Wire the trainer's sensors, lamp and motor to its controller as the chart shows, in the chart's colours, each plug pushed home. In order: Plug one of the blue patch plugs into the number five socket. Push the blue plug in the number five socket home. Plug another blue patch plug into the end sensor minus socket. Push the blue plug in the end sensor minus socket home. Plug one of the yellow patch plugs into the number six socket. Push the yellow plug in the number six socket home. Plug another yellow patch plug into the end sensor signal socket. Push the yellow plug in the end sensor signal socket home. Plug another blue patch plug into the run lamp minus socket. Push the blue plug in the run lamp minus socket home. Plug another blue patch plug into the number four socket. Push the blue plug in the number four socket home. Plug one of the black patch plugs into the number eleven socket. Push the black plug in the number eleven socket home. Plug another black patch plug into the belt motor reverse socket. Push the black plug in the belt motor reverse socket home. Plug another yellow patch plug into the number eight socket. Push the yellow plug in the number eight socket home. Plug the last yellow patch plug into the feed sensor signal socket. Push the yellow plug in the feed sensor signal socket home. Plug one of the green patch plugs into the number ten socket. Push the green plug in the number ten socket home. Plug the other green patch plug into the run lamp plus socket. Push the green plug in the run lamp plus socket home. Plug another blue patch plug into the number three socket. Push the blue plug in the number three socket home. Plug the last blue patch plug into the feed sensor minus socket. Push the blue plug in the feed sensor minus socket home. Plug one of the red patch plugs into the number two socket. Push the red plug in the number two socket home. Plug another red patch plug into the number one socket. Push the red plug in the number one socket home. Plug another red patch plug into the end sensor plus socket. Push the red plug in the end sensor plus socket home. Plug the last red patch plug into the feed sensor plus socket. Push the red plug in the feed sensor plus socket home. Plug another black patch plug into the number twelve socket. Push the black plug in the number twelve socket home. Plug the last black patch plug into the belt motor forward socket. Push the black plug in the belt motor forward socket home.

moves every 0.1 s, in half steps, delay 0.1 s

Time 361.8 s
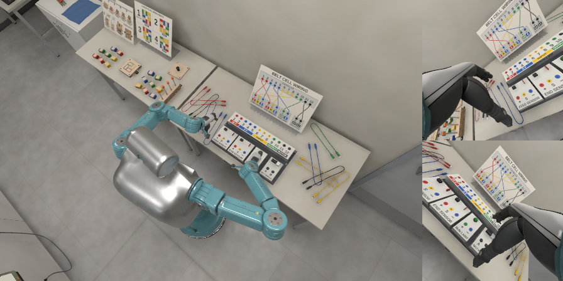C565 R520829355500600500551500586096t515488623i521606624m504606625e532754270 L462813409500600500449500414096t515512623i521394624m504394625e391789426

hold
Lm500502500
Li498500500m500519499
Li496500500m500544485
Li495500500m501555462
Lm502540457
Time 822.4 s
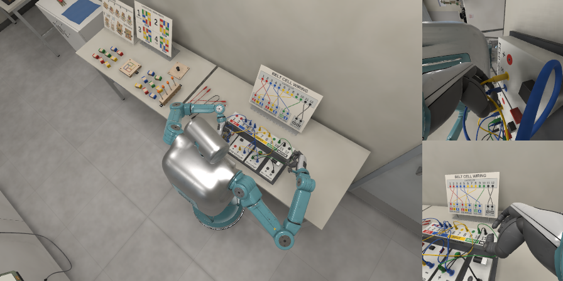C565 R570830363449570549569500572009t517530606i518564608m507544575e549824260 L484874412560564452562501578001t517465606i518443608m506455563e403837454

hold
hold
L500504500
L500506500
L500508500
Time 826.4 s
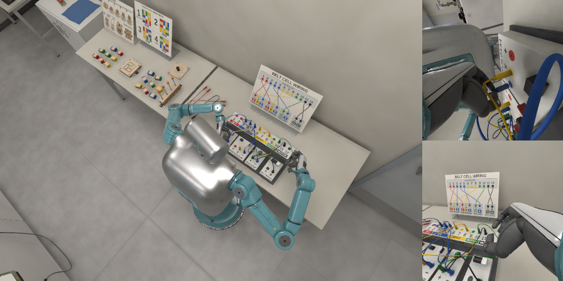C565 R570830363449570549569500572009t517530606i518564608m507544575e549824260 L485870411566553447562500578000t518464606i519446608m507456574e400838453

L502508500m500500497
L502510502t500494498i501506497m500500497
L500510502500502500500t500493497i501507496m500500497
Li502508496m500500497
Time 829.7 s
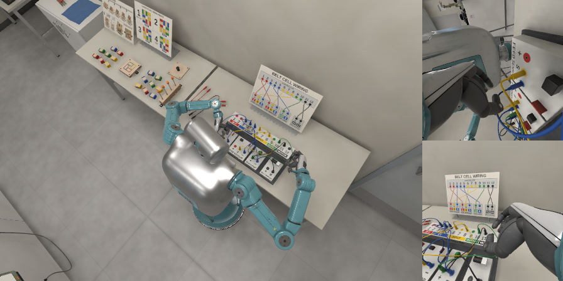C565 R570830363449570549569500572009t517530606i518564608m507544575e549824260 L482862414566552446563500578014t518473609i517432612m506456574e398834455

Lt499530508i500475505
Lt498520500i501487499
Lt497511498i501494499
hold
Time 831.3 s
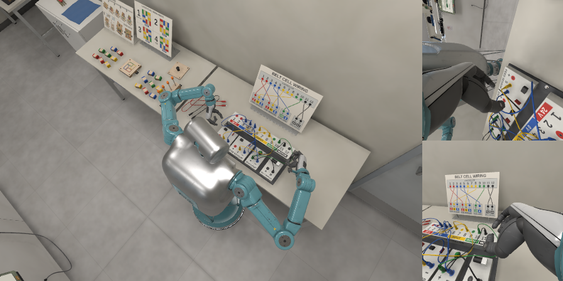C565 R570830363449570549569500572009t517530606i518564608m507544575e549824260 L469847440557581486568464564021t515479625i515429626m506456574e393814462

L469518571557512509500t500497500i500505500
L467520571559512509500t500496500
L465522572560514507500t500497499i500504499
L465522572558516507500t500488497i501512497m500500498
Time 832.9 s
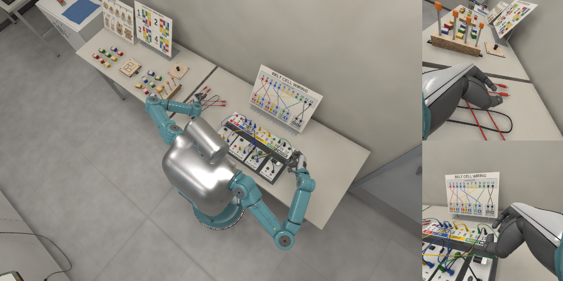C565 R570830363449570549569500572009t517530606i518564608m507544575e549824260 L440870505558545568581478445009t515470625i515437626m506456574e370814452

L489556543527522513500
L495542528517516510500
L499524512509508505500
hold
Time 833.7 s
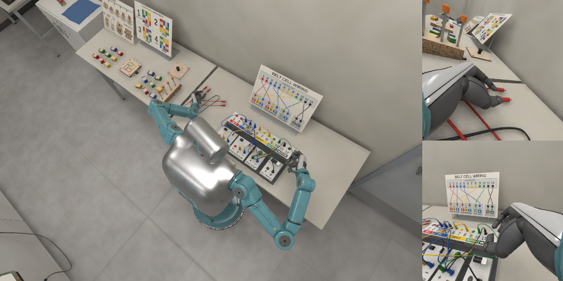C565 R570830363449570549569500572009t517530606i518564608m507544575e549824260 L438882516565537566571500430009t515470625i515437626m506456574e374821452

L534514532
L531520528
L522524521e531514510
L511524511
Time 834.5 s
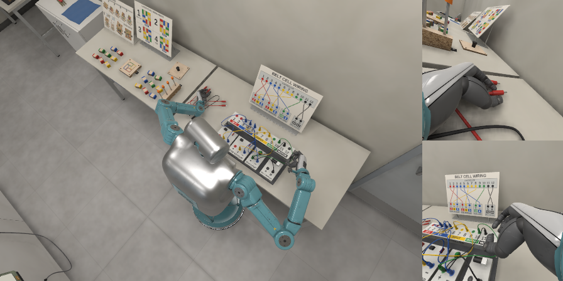C565 R570830363449570549569500572009t517530606i518564608m507544575e549824260 L446888523565538566571500430009t516470625i515437626m506456574e383826454

Li500498499
hold
Lt498499500i499498500
Lt498497500i499502500
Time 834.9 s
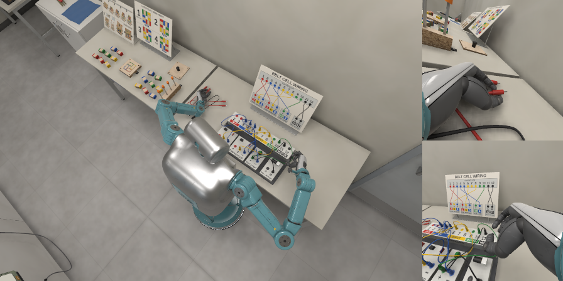C565 R570830363449570549569500572009t517530606i518564608m507544575e549824260 L446888523565538566571500430009t516471624i516437625m506456574e383826454

Lt499496500
Lt499495500i500503500
Lt499496500i500504500
Lt499496500
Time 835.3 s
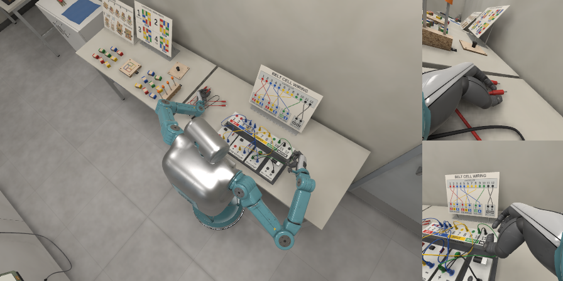C565 R570830363449570549569500572009t517530606i518564608m507544575e549824260 L446888523565538566571500430005t516467624i515438625m506457574e383826454

L500506498498502500500t499496500i500505500
Lt499495500i501505500
Lt499497499i500503499
Lt499492497i501508497m500500498
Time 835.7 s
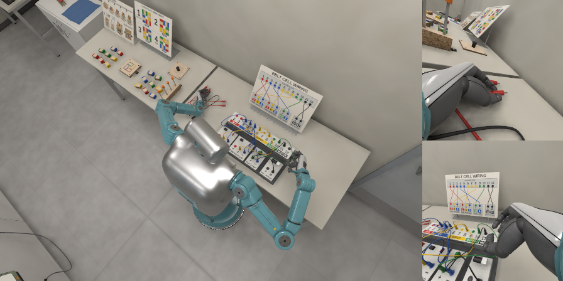C565 R570830363449570549569500572009t517530606i518564608m507544575e549824260 L446888523565537566571500429001t516464625i516440626m506457574e383826454

Lt500488496i502513496m500500497
Lt500487496m500500497
Lm500500497
L500504498m500500497
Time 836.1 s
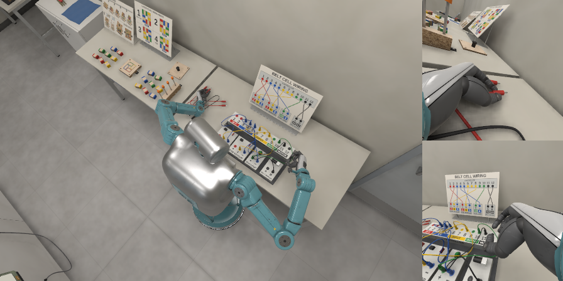C565 R570830363449570549569500572009t517530606i518564608m507544575e549824260 L446888523566538566571500429000t517464624i516441626m506456572e383826454

Lm500500497
hold
Lm500500497
hold
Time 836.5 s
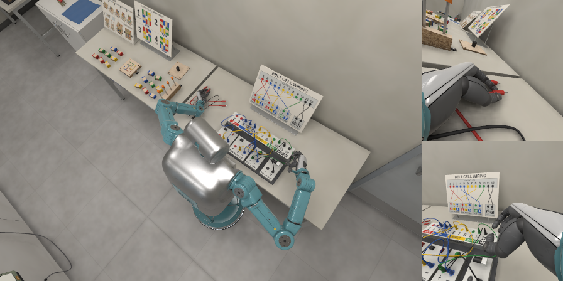C565 R570830363449570549569500572009t517530606i518564608m507544575e549824260 L446888523566538566571500429000t517463625i516441626m506456568e383826454

L500490498t500485495i502515494m500500497
L502466496498498496500t500484495i502516494m500500497
L507442493496494481500t500486495i502514495
L512436483492490465500t500490497i501509497m500499498
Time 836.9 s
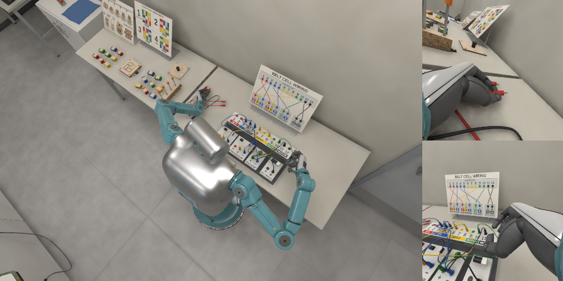C565 R570830363449570549569500572009t517530606i518564608m507544575e549824260 L446885523566537566571499430000t516463625i516442626m506456565e382825455

L519434476489486454500t500492498i501508498
L525434473486484448500t501491497
L530436469484484446500
L528442469482482446500t501489497i502511497
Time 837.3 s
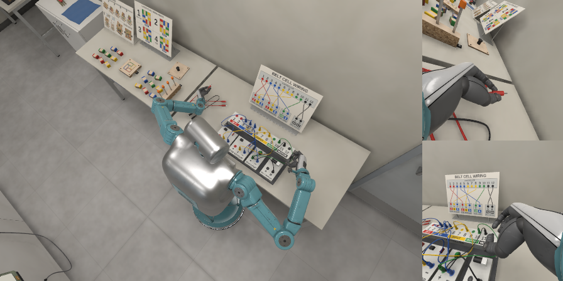C565 R570830363449570549569500572009t517530606i518564608m507544575e549824260 L451869518568519571572467439000t515463625i516441626m507455563e377820454

L530450467482480446500t501492498i502510497
L532454468482480446500t501490497i502511496
L532460468480480447500t501491498i501509497
L530462469480478447500t501492497i501508497m500500501
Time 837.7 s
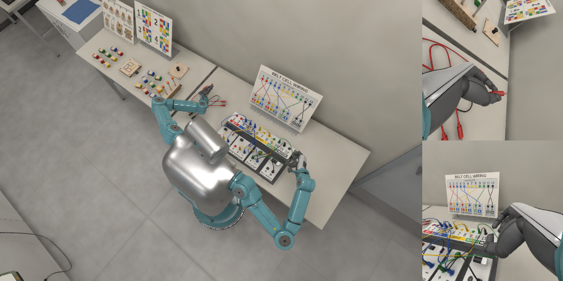C565 R570830363449570549569500572009t517530606i518564608m507544575e549824260 L457858511562502579559433456000t515464625i516442626m507455563e379820455

L530466469480478449500
L530470469480476449500
L530472469478474449500
L530474467478474451500e535510508
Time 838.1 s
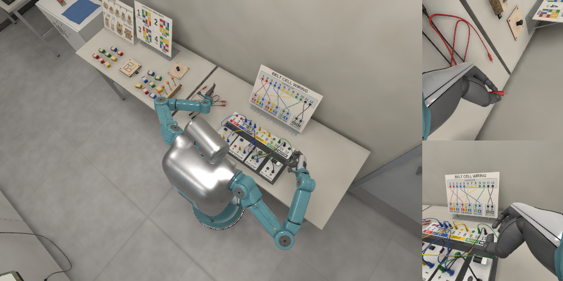C565 R570830363449570549569500572009t517530606i518564608m507544575e549824260 L463850505546494588535410476001t515464624i516441626m507455564e384823456

L530476467478474451500
L532476468480472451500
L532478468479470453500
L532480468477470453500
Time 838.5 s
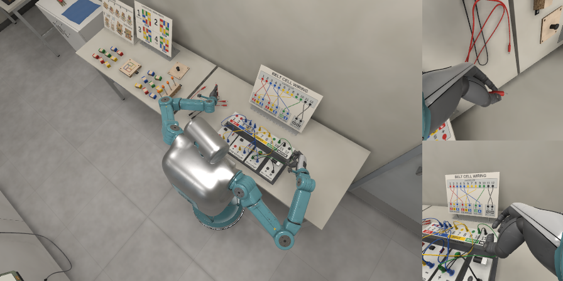C565 R570830363449570549569500572009t517530606i518564608m507544575e549824260 L468845498525496597503400495001t515464624i516441626m507455564e393826458

L532482466477470453500
L532484466477468455500
L532484466479466455500
L533486464479466455500
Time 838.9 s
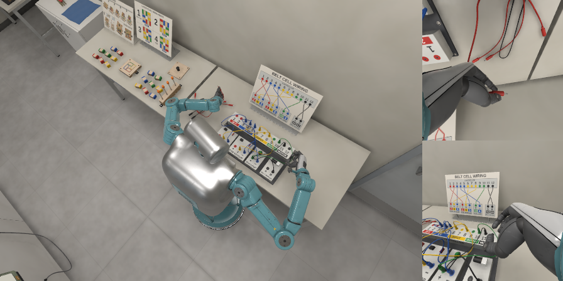C565 R570830363449570549569500572009t517530606i518564608m507544575e549824260 L474842491503507600469405508001t515464624i516441626m507455564e404832457

L533488462479466455500
L535488462479466455500
L537490462479466455500
L539492460479466455500
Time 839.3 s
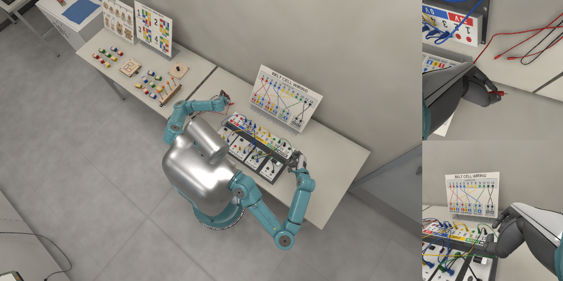C565 R570830363449570549569500572009t517530606i518564608m507544575e549824260 L480840484485522596441420509001t515464624i516441626m507455564e413836455

L539494458479466455500
L539496456479464457500
L540500454481464457500
L542504453481464455500
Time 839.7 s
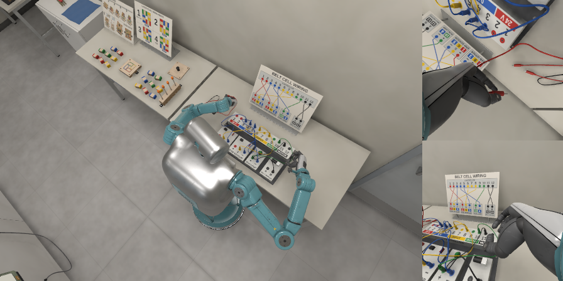C565 R570830363449570549569500572009t517530606i518564608m507544575e549824260 L489840474471546584415447499001t515464624i516441626m507455564e429843448

L542512453481466455500
L542518451481466455500
L544530451483464454500
L544544451483464454500e516540448
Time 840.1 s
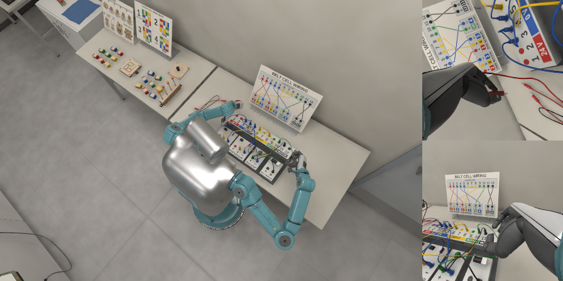C565 R570830363449570549569500572009t517530606i518564608m507544575e549824260 L497843465469564571405472484001t515464624i516441626m507455564e436847441

L539558456483468458500t501490497i501510497
L531570463482474464500t501489497i502511497m500500499
L521568474483480470500t501487496i502512496
L512558483488486478500t501486496i502514495
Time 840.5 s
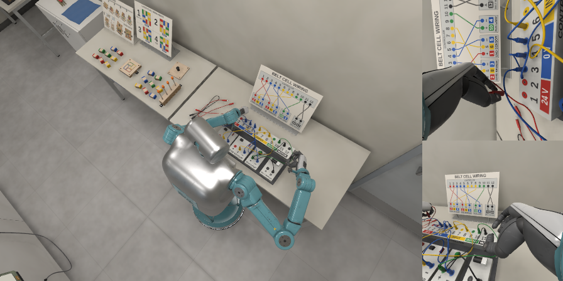C565 R570830363449570549569500572009t517530606i518564608m507544575e549824260 L506857454477582553408500461000t515464624i516442626m507455564e436858427

L507538493493492487500t502484495i502515494
L502518496t502489497i502511497
L500504500498500500500t501492498i501507498
L500500500
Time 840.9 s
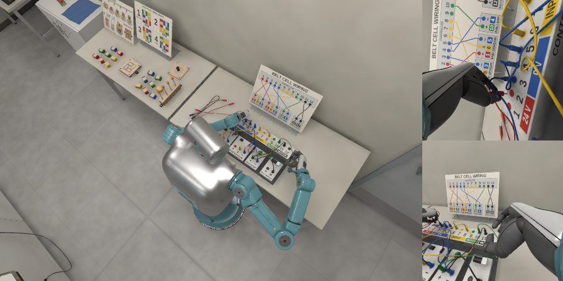C565 R570830363449570549569500572009t517530606i518564608m507544575e549824260 L507864452481586548410505456000t515464625i516442626m507455563e434861424

Li501508497m500500501
Lt501491497
hold
hold
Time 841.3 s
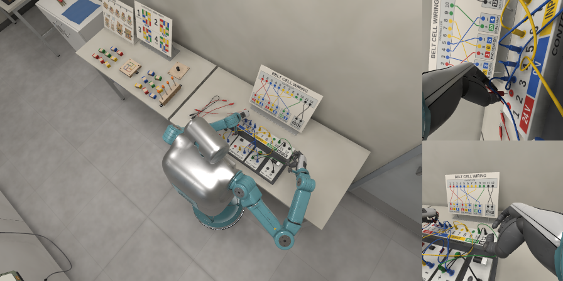C565 R570830363449570549569500572009t517530606i518564608m507544575e549824260 L507864452481586548410505456001t515464625i516441626m507455564e434861424

L500506500501492494500
L500512500501486490500
L500512500501490492500
L500510500
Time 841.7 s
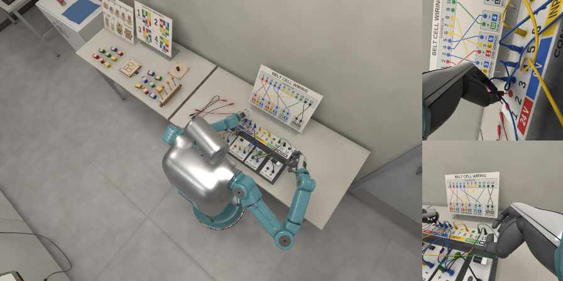C565 R570830363449570549569500572009t517530606i518564608m507544575e549824260 L507865452482586547413508451001t515464625i516441626m507455564e433862423

L500510500
L498512500
hold
hold
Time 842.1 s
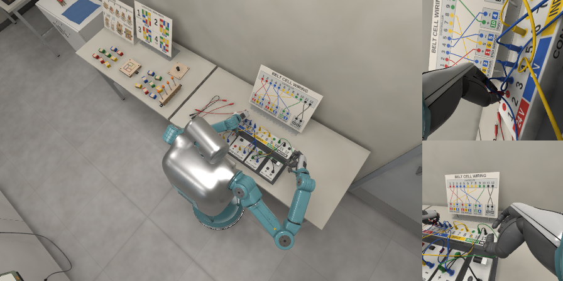C565 R570830363449570549569500572009t517530606i518564608m507544575e549824260 L507867452482586547414510450001t515464625i516441626m507455564e432863422

hold
L500504500
L500506500
L500508500
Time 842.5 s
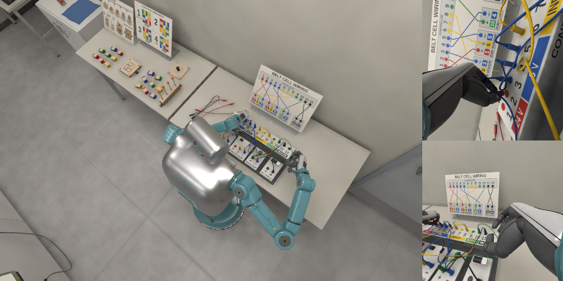C565 R570830363449570549569500572009t517530606i518564608m507544575e549824260 L507868452483586547414510450000t514463624i516441626m507455564e432863422

L500508500t502490497i502510497
L498510502t502489497i502512497m500500499
L498510502t502487496i502513496
Lt503486496i502515495
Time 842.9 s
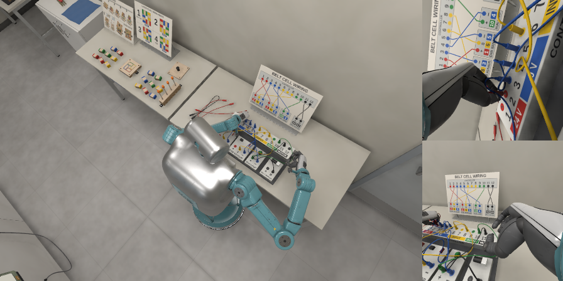C565 R570830363449570549569500572009t517530606i518564608m507544575e549824260 L507869452483586547414510451000t514463624i516441626m507455564e431863421

Lt503485495i503516494
Lt503484495i503517494
hold
hold
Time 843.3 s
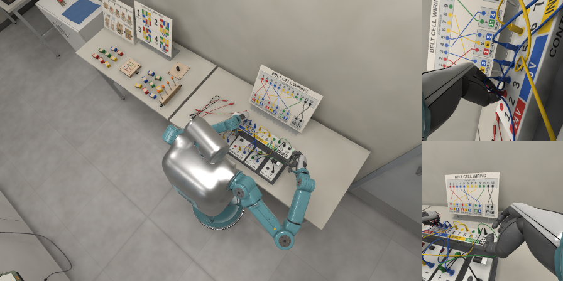C565 R570830363449570549569500572009t517530606i518564608m507544575e549824260 L507869452483586547414510451000t514463624i517441626m507455563e431863421

Lt503486495i502515494
Lt502495498i501507497m500501504
Lt501504499i499498499m500503506
Lt501507500i499495500m500501506
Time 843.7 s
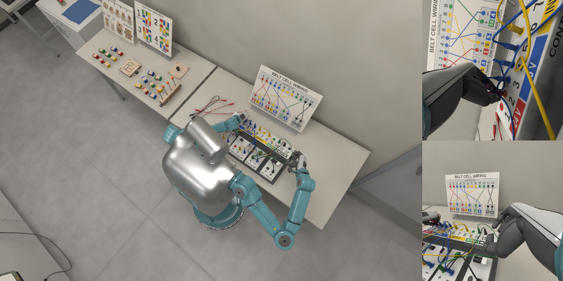C565 R570830363449570549569500572009t517530606i518564608m507544575e549824260 L507869452483586547414510451000t514464624i516441626m507456565e431863421

Lt502507500i499495500
Lt501506500i499496500m500500502
L500500500t501502500i500499500m500500502
Lm500500502
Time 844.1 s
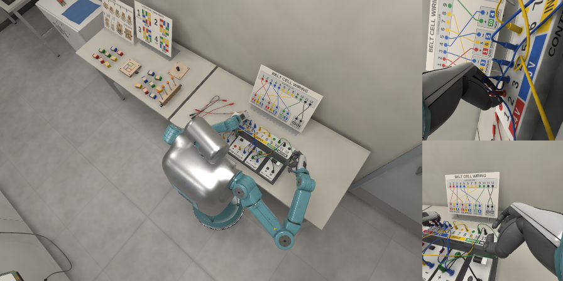C565 R570830363449570549569500572009t517530606i518564608m507544575e549824260 L507869452482586547414509450010t515471624i515436625m507457570e431863421

L500496500t500499500m499500502
L502490498500500498500m499500502
L502480496m500500502
L503468494
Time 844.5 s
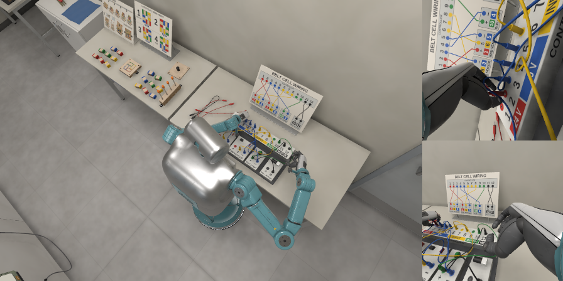C565 R570830363449570549569500572009t517530606i518564608m507544575e549824260 L507868452483587547414510450009t515470624i515436626m506457573e431863421

L505450493502500500500
L505428493504502502500
L505426495507502505500
L504442497509504507500
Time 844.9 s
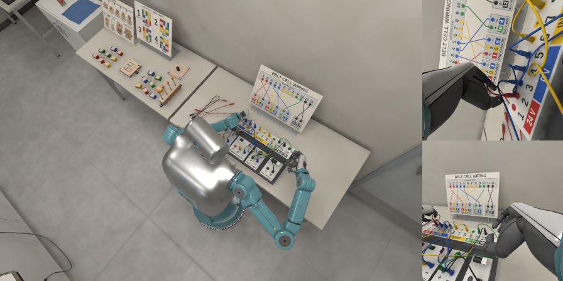C565 R570830363449570549569500572009t517530606i518564608m507544575e549824260 L508856451483585549413511451009t515470624i515436626m507457574e437860423

L502466498509502507500
hold
hold
hold
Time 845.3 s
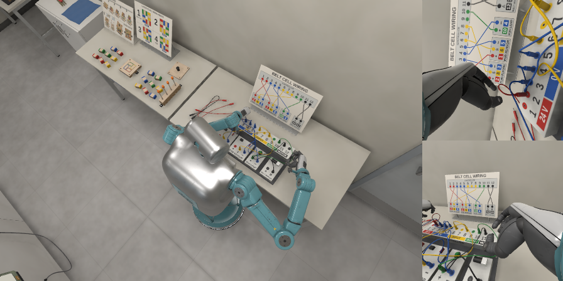C565 R570830363449570549569500572009t517530606i518564608m507544575e549824260 L508850451480582553412510453009t515470624i515436626m507457574e442857425

L500500500t500501501i500498501
Lt500510502i499488502
Lt500524502i499473501
Lt500534499i500465498
Lt500532497i501472496
hold
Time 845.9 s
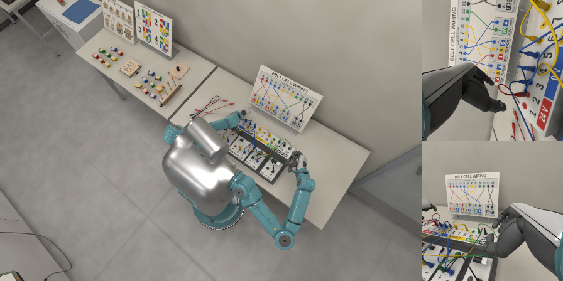C565 R570830363449570549569500572009t517530606i518564608m507544575e549824260 L508850451480582553412510453053t515498626i515403626m507457574e442857425

hold
Li500496499
hold
L500500500500502502500t500493501i500504500
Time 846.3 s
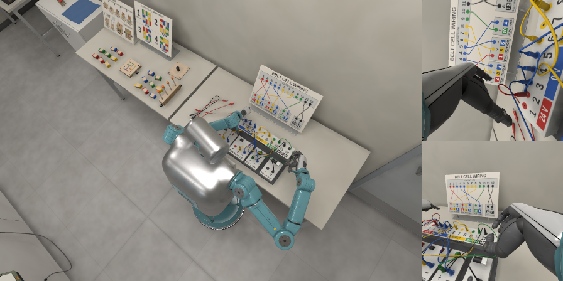C565 R570830363449570549569500572009t517530606i518564608m507544575e549824260 L508850451480582553412510453070t515512623i516398625m507457574e442857425

L500502500503504504500t500487501i500511501
L500502500509504507500t500486500i500513501
L500502500511504509500t500488495i500513492
L500502500511504509500t500489489i500513486
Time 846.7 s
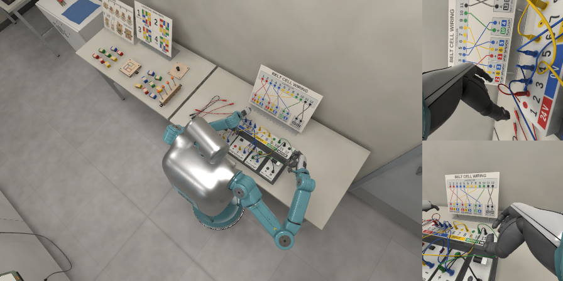C565 R570830363449570549569500572009t517530606i518564608m507544575e549824260 L508850451479579557411508455051t515498624i516408625m507457574e442856426

L500502498513504510500t500488484i500511484
L500502498513504510500t501490487i501510490
L500502498511504507500t501489493i501510496
L500500500511504507500t501490497i501509499
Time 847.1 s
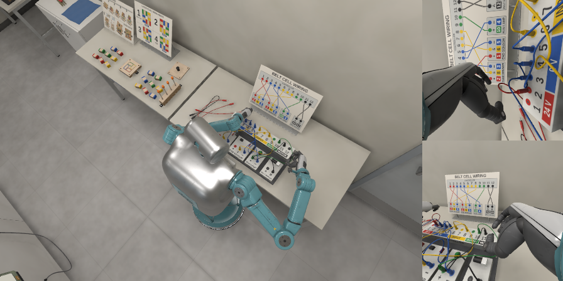C565 R570830363449570549569500572009t517530606i518564608m507544575e549824260 L508850451475572564409506459028t516483608i516425608m507457574e442856427

L500500498511504507500t501489499i501508500
L502502498511504509500e499492512
L502502498511504509500t501495500i501505500
L500502500511504507500t500501500i500502499
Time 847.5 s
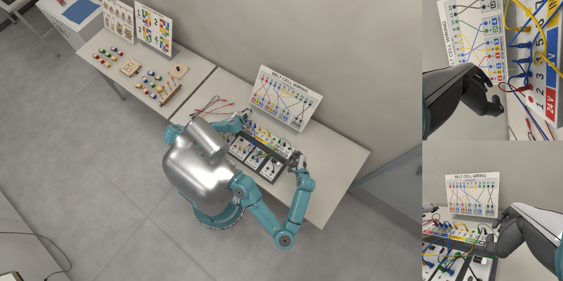C565 R570830363449570549569500572009t517530606i518564608m507544575e549824260 L508850451473565571408503462011t517472607i517434608m507457574e441854429

L500502498513504508500t499503499i501506498m500500499
L500502498513506510500t500502500i500501500m500500501
L500502498511506509500t500499500i500501500m500500501
L500504500509504507500t501493498i501505498m500500499
